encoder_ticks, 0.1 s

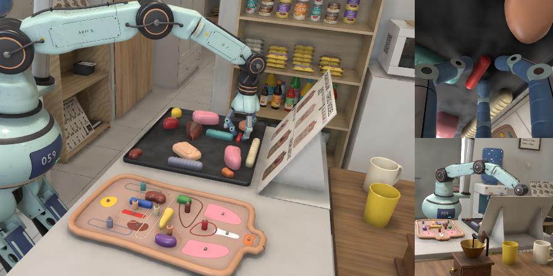R joints -32 64 47 -5 62 35, 551 366 21, -1 0 -100, 100 -1 -1, 33, tips 0 -25 146, 22 13 146, -21 12 146. Torso joints 255. Base. Camera 685 -869 582, -18 88 -43, 97 24 8
1683,2772,2586,1990,2753,2442,33,0,-25,146,22,13,146,-21,12,146,255,0,0,2048

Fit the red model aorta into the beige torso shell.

1683,2772,2587,1990,2752,2442,32,0,-23,146,20,12,146,-19,11,146,255,0,0,2048
